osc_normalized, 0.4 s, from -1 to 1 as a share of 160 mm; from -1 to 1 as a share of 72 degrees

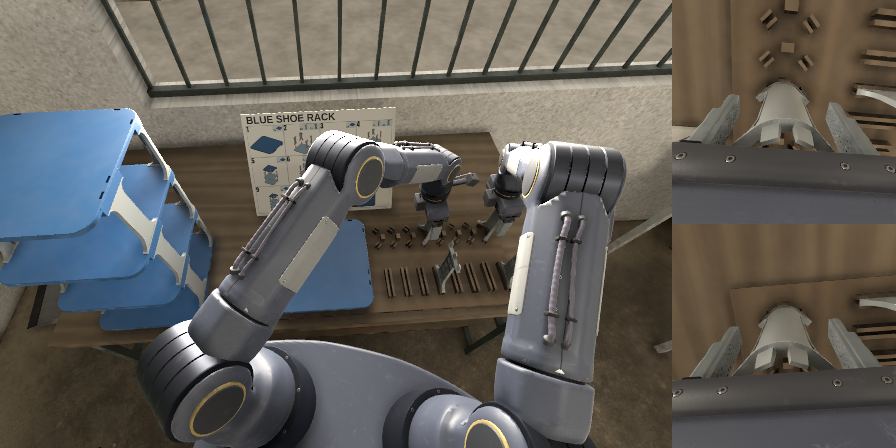R 626 -299 98, 4 -15 -99, -96 -29 0, 88. L 575 -127 98, 4 -15 -99, -96 -29 0, 88. Base. Camera 43 14 834, 53 12 -84, 22 -98 0

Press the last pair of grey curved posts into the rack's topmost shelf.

[-0.001, 0.000, -0.002, 0.003, -0.001, 0.000, 0.13, -0.001, -0.001, -0.002, -0.002, 0.000, -0.006, 0.09, 0.000, 0.000, 0.000]
